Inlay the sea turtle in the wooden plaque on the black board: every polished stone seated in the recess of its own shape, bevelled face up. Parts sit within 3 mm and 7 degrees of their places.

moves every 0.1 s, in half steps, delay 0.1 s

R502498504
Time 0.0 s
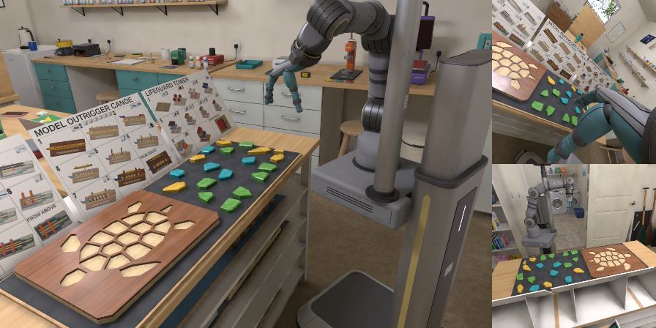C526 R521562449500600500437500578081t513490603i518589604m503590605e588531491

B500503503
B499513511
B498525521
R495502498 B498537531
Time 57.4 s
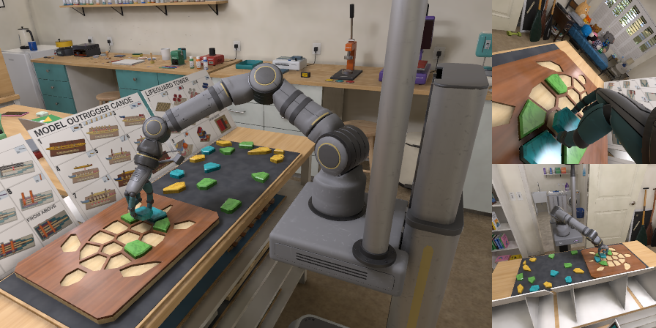C526 R428631447500600500448500415022t513514604i513561605m506537553e514559487

hold
hold
hold
hold
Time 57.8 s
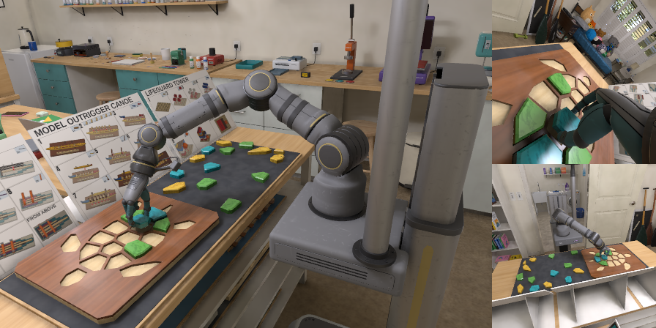C526 R427635445501600500451500413022t513514604i513561605m506537553e510563486

Rt502514497m500501499
hold
hold
R501498502
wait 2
R501508502505500496500
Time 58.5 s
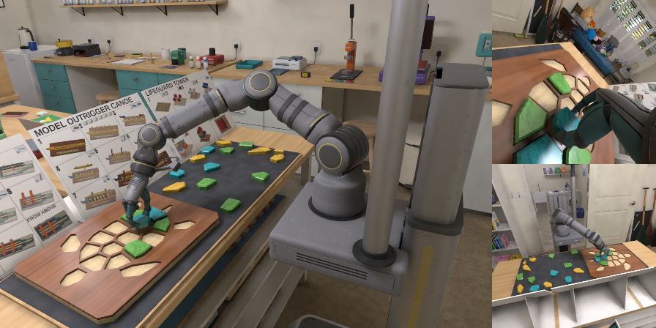C526 R427634445500600500451500413023t514514604i513561605m506538552e510563486

R500518500509500495500
R499520498509500495500
R497514500
R500508500503498497500
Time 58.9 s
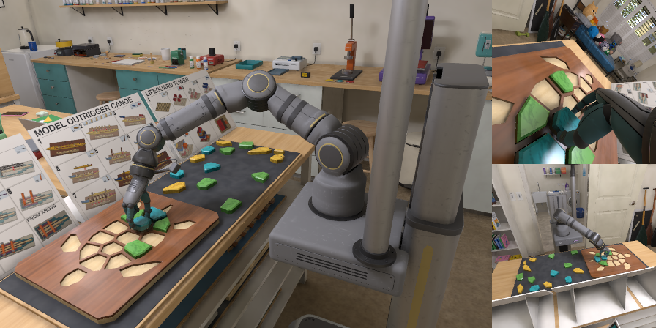C526 R427637445503600503451504413023t514514604i513561605m506538552e509564484

R504502502
R503502503500500500500
R501500504500504500500
hold
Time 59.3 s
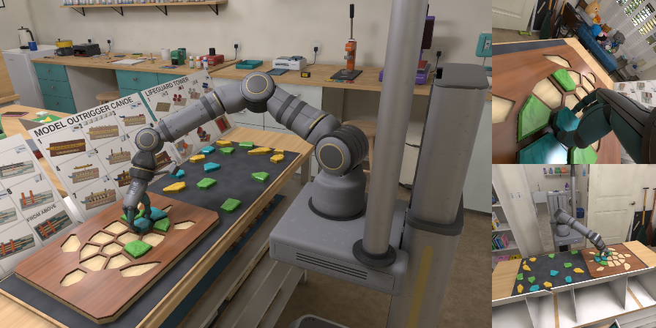C526 R427638445503600505452506413023t514514604i513561605m506538552e508564484

R501500502500502500500
hold
R500500500500498500500
hold
hold
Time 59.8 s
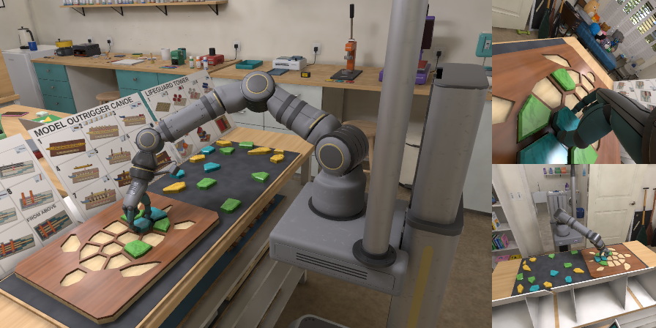C526 R427638446503600505450506413023t514515604i513562605m506538552e508564484

hold
Rt500510499i501490498
Rt500504500i500496500
R501498502t500499500i500501500
Rt500499500i500501500
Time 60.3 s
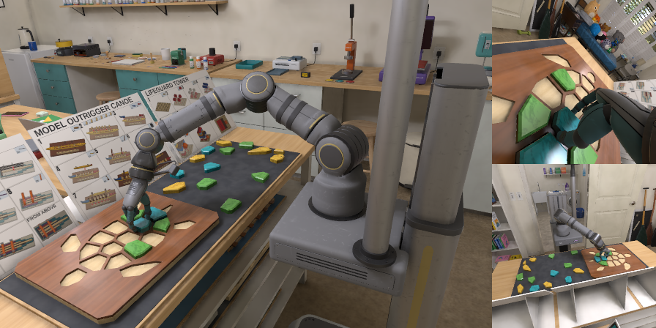C526 R427638445504600505451506413024t514514604i513562605m506538552e508564483

R501492502t500499500i500501500
R501476502
R501462502
R501464502m500500502
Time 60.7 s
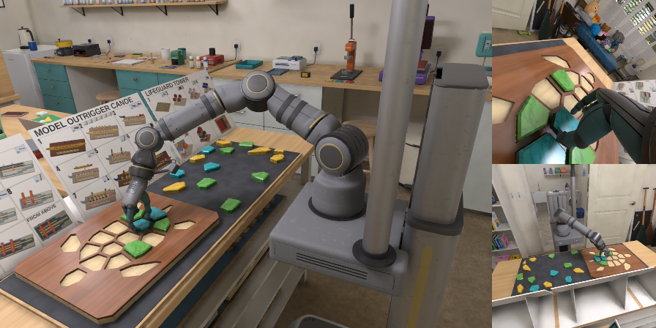C526 R427636446503600505451506413025t514513604i513564605m506538552e508563483

Ri500501500m500499505
Rt499501500
Rm500500505
Rm500500505
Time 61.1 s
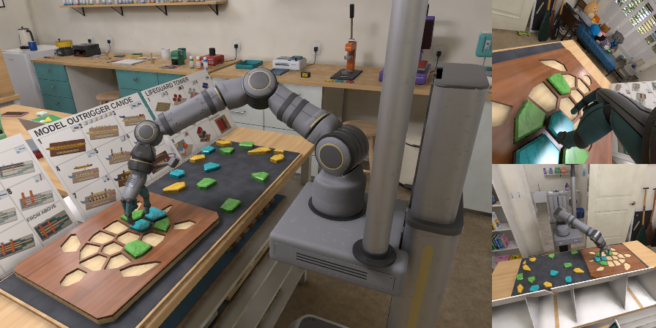C526 R427632446503600505451506413025t513513604i513565605m506537557e509561483

hold
Rm500499503 B500496499
B501483498
B501468496
